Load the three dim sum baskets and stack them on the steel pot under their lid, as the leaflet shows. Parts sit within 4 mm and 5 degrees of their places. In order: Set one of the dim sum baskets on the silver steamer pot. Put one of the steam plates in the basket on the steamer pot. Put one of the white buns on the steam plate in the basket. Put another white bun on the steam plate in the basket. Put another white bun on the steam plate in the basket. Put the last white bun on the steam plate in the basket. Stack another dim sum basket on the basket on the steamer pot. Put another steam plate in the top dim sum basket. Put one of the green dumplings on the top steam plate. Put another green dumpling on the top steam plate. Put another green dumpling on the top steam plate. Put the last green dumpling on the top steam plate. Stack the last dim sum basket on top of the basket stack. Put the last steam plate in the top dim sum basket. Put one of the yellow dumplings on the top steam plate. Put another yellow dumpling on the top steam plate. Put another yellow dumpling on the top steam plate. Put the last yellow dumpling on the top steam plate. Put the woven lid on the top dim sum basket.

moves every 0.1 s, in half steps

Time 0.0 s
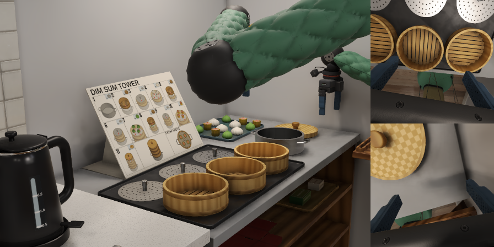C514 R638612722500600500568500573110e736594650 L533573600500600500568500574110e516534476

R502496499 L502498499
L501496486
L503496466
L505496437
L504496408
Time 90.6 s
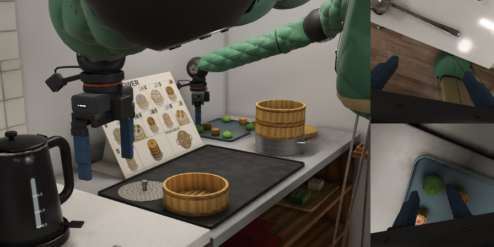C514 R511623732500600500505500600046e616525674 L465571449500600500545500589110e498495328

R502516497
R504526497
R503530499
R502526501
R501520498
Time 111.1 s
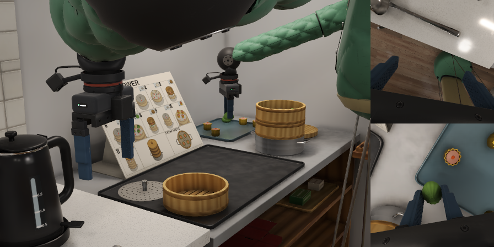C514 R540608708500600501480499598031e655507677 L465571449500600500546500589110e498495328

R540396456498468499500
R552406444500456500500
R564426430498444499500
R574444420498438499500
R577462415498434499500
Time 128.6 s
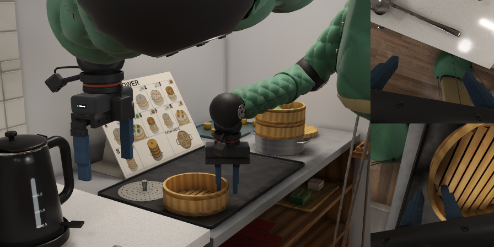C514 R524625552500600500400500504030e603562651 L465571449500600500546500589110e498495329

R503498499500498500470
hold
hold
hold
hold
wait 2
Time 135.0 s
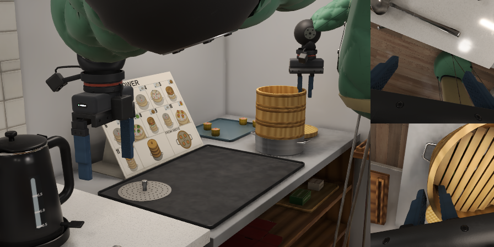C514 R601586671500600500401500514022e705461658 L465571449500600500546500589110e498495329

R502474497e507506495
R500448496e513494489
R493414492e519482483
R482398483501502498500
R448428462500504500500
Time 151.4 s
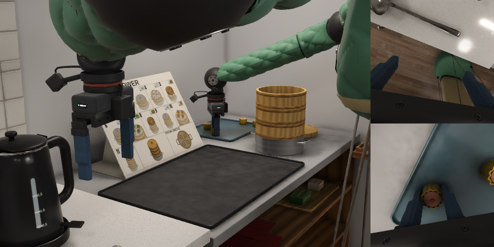C514 R528632719500600500488500599031e636526674 L465571449500600500546500589110e498495328

hold
R503496499500500500497
hold
hold
R501496498500500500497
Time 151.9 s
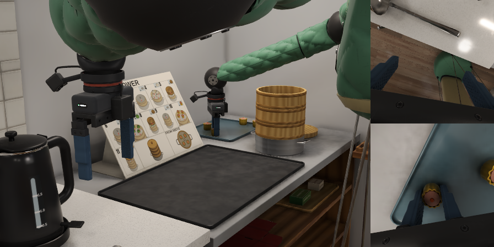C514 R528632719500600500488500599028e636526674 L465571449500600500546500589110e498495328

R501496498500500500496
R502492497500500500508
R502476497502500501508
R505452496
R510420490500500500500
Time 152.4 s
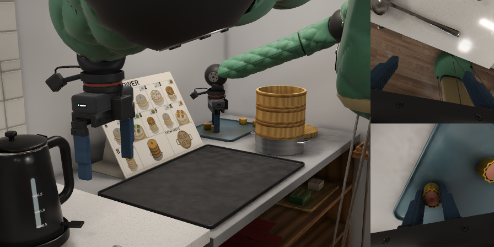C514 R528627719500600501488499599026e638524675 L465571449500600500546500589110e498495328

R516394479
R528384470e538444514
R536386460
R545390452498498499500
R553404442
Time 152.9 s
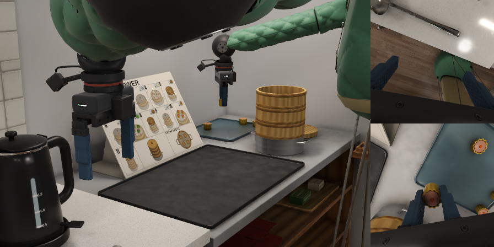C514 R536598710500600501488499599026e654508677 L465571449500600500546500589110e498495328

R559412435
R565418429
R567424425498498499500
R571430422
R574436420
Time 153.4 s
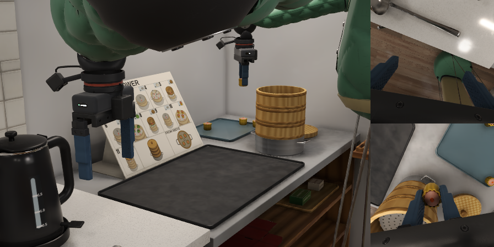C514 R553577692500600501486499599026e675491674 L465571449500600500545500589110e498495329

R576446416498498499500
R571476421
R562504429
R541526454
R517532482
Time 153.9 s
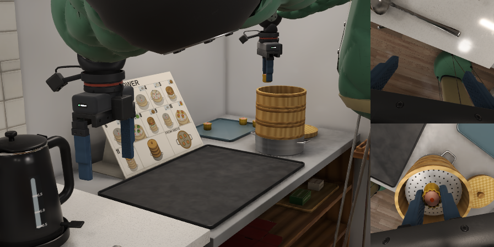C514 R570573674500600500485500599026e689478669 L466571449500600500545500589110e498495329

R503522495
R501506498
hold
hold
hold
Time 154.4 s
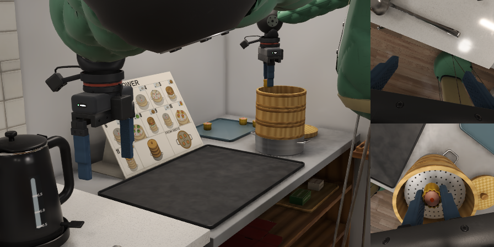C514 R570576673501600500485500599026e689478669 L465571449500600500546500589110e498495329

hold
hold
R499498497
hold
hold
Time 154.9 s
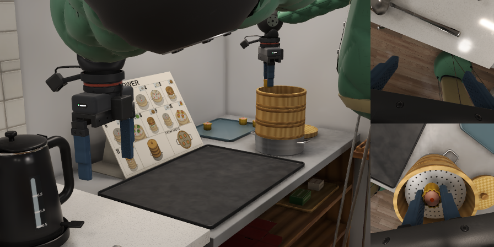C514 R570576673501600500485500599026e689478669 L465571449500600500546500589110e498495329

hold
hold
R504498497501500503500
R504504500
R503512499
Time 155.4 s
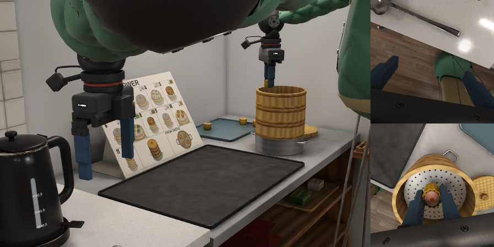C514 R571577673499600500485500599026e690478669 L465571449500600500546500589110e498495329

R501522498
R501532498500498500500
R501540498
R501538498
R504530497
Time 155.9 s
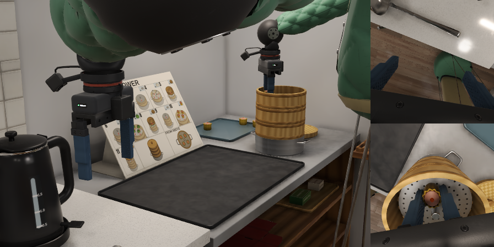C514 R571587673500600500485500599026e687481670 L465571449500600500546500589110e498495329

R502520497
R502512497
hold
R501498498500500500513
hold
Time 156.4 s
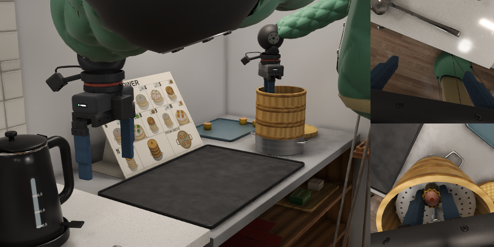C514 R571590673500600500485500599026e686483670 L465571449500600500546500589110e498495329

hold
hold
hold
hold
R502476497
R501450498
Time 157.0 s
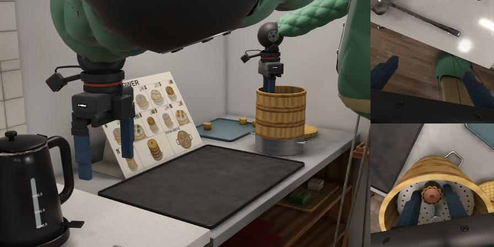C514 R571587673500600500485500599039e687482670 L465571449500600500546500589110e498495329

R501416498
R498398503500502500500
R479410530500506500500
R457442556500508500500
R442494575500510500500
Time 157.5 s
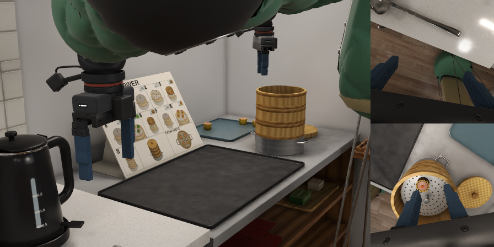C514 R564567682499600500489500599039e688479670 L466571449500600500545500589110e498495329

R440540583500512500500
R438560587500514500500e421572527
R440564588502514501500e418568523
R441560586502512501500e413568520
R444558581503512499500e413568516
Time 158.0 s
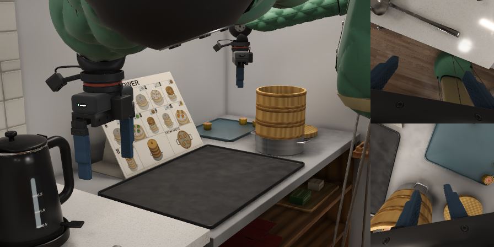C514 R547583706500600499501501600039e669496676 L465571450500600500546500589110e498495329

R441560582503512499500e405568514
R438562582502512501500
R436562586502514501500
R439564585503514499500
R440566583504512500500
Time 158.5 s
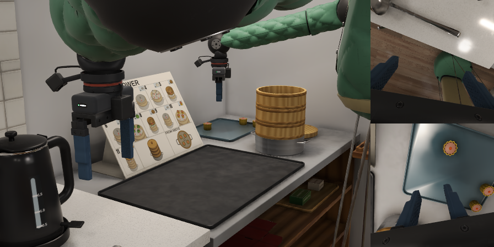C514 R532599727500600498512502599039e644513678 L465571449500600500546500589110e498495329

R446568577504510500500
R457576561502508501500
R470580541502506501500
R486566522504504500500e429536483
R498544508
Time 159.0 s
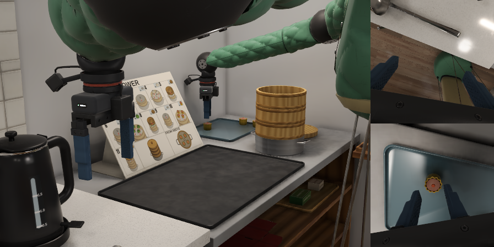C514 R521621742500600499519501598039e622526674 L465571449500600500546500589110e498494328

R502520501
hold
R503498499
hold
R501500498
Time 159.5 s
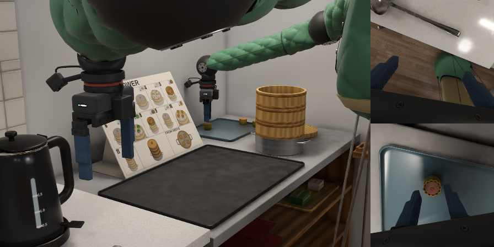C514 R521623742500600500519500598039e620527674 L465571449500600500545500589110e498495328

R501510498
R501522498
R501530498
R502530497
R502522497
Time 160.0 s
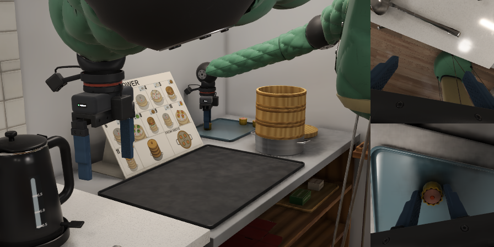C514 R521630743500600500519500598039e617530672 L465571449500600500546500589110e498495328

R501514498
R501506498
hold
hold
R502496497500500500497
R502496497500500500496
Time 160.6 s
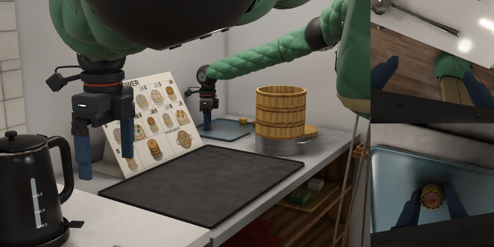C514 R521632743500600500519500598039e616531671 L465571449500600500546500589110e498494328

R501496498
R501496498500500500497
hold
R501496498500500500497
hold
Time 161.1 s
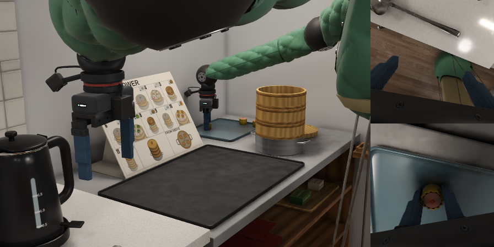C514 R521632743500600500519500598032e616531671 L465571449500600500546500589110e498495328

hold
R504496497500500500497
hold
hold
R501496498500500500497
hold
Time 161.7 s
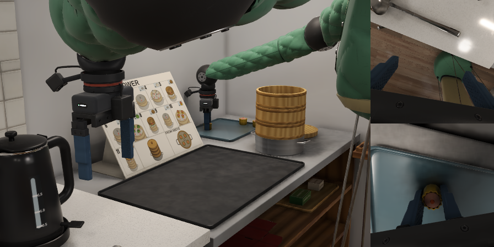C514 R521632743500600500519500598028e616531671 L465571449500600500546500589110e498495328

R501492498
R502474497
R507448492502500501497
R518414485502500501496
R531392474500502500508e556450522
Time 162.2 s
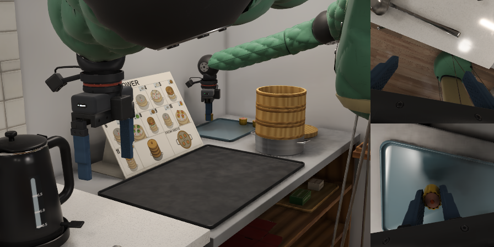C514 R523619741500600501519499598026e624526674 L465571449500600500546500589110e498494328

R543388460e572444519
R555392446497500501508e584444514
R568406435e591444509
R574416429
R579426423
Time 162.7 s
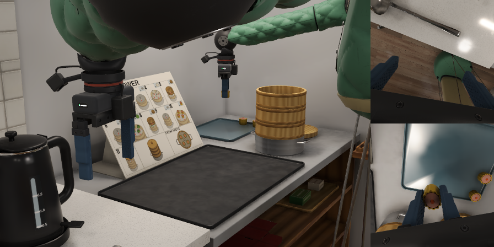C514 R540594725500600501520499598026e651509678 L466571449500600500545500589110e498494328

R581434419
R581438419
R585436417
R584438419
R584440419
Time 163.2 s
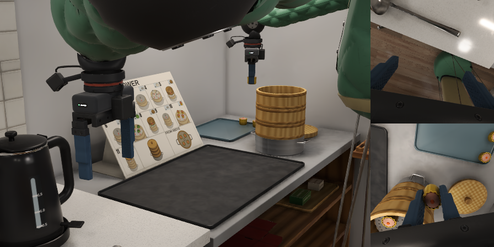C514 R562578703500600500520500598025e678489673 L466570449500600500546500589110e498495329

R584440419
R585440417
R586452415e570430461
R589466414e567434457
R579502423
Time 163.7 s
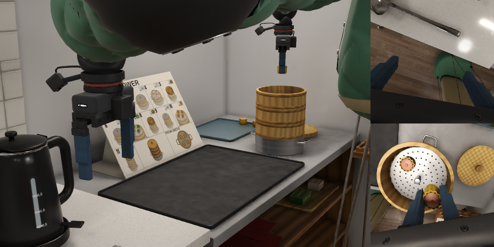C514 R585566681500600501520500598025e700467662 L465570449500600500545500589110e498495329

R564536439498502499500
R538550464
R515542485
R504524497
hold
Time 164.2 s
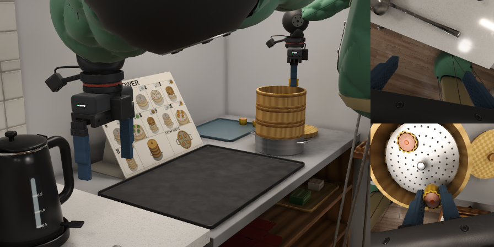C514 R592577675500600499521501598025e703463660 L465571449500600500546500589110e498495329

hold
hold
R503494495
hold
R501498498
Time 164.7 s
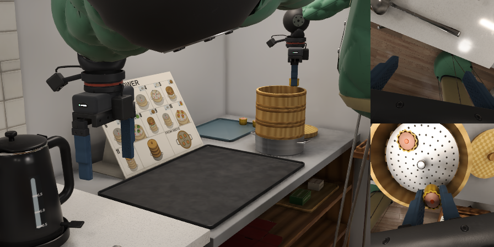C514 R592576675500600500521500598025e703462660 L466571449500600500546500589110e498495329

R499502497500498500500
R500510496
R502518497
R504526497
R503536499
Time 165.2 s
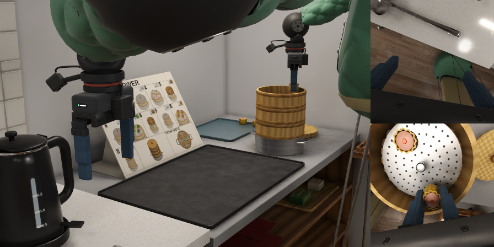C514 R592582674500600499520501598025e702464661 L465571449500600500546500589110e498495329

R501540498
R502534497
R501524498
R501516498
R502510497
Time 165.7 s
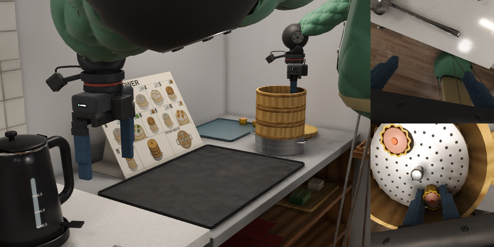C514 R592590675500600499520501598025e699467663 L465571449500600500546500589110e498495329

hold
R502496497503500499514
hold
R501496498500500500500
hold
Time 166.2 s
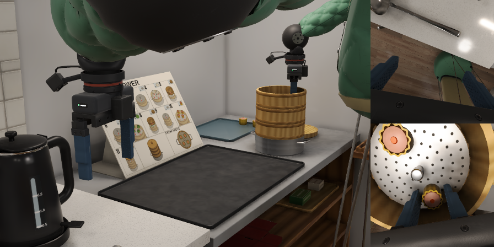C514 R592590674500600500520500598039e698468664 L465571449500600500546500589110e498495329

hold
hold
hold
R501474498
R500446500
R499414511
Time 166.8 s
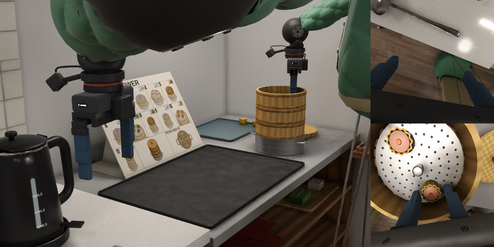C514 R592583675500600500520500598039e700465662 L465571449500600500546500589110e498495329

R493396526e522484485
R485410560500502500500
R476446589500504500500
R471492610500504500500
R470532616500504500500
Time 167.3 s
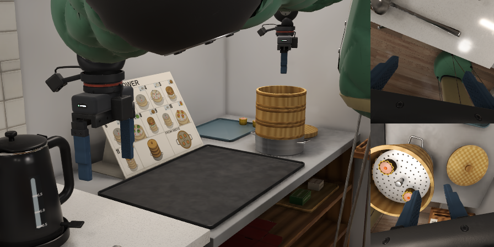C514 R586569697500600500522500598039e700466663 L465571449500600500545500589110e498495329

R472556612
R474562605502504501500
R475564603502504501500
R476566601502504501500
R475572598
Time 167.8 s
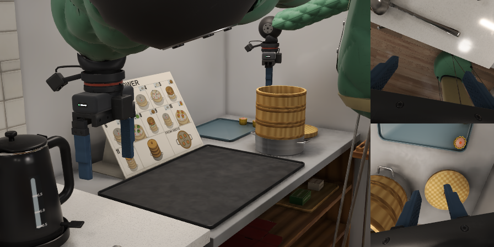C514 R579587727500600499526501597039e685483671 L465570449500600500546500589110e498495329

R474576596503502499500
R476584589503504499500
R479594580
R484598562
R490596543503502502500
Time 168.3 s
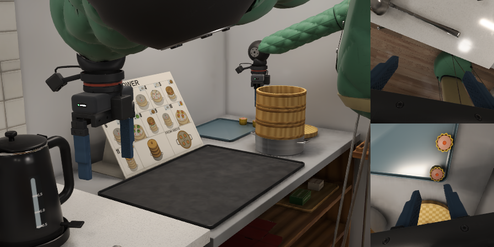C514 R572612749500600499528501596039e665504676 L465571450500600500546500589110e498495329

R497576521e448548503
R502546505503500499500e462530502
R501520498
hold
hold
